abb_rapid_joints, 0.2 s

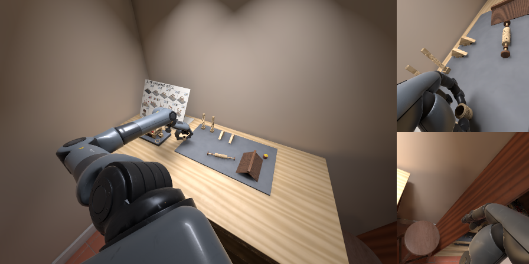R joints 38 75 -10 126 69 -93 48, 540 -275 1139, 0 0 -100, 100 0 0, 96, tips 17 -13 122, 29 106 123, 6 107 125, -18 107 121. L joints -46 61 38 101 90 -51 -30, 324 644 853, 1 1 -100, -100 6 -1, 9, tips 17 -28 107, 25 -62 109, 6 -45 63, -14 -42 57. Torso joints 633. Base. Head 60 39. Camera 93 74 1399, 39 67 -63, 87 -50 0
T_ROB_R: MoveAbsJ [38.3,74.8,-10.2,126.1,69.0,-93.1,47.8], vmax, fine, tool0;
T_ROB_R: g_MoveTo 96.0;
T_ROB_R: Set_thumb [16.8,-12.6,122.0];
T_ROB_R: Set_index [29.1,106.0,123.5];
T_ROB_R: Set_middle [5.6,106.9,124.6];
T_ROB_R: Set_ring [-18.0,106.8,121.1];
T_ROB_L: MoveAbsJ [-46.3,61.0,37.8,101.4,90.3,-51.3,-30.2], vmax, fine, tool0;
T_ROB_L: g_MoveTo 8.7;
T_ROB_L: Set_thumb [17.2,-28.2,107.5];
T_ROB_L: Set_index [25.3,-62.0,109.2];
T_ROB_L: Set_middle [5.6,-44.7,63.4];
T_ROB_L: Set_ring [-13.5,-42.3,56.7];
Set_torso [632.9];
Set_base [0.0,0.0,0.0];
Set_head [59.9,39.1];

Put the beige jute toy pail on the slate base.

T_ROB_L: MoveAbsJ [-45.7,59.6,43.4,91.7,100.2,-62.2,-50.4], vmax, fine, tool0;
T_ROB_L: g_MoveTo 0.0;
T_ROB_L: Set_thumb [18.5,-33.0,105.6];
T_ROB_L: Set_index [25.3,-56.2,106.7];
T_ROB_L: Set_middle [5.6,-44.7,63.3];
T_ROB_L: Set_ring [-13.3,-41.6,57.2];
Set_base [0.0,0.1,0.0];
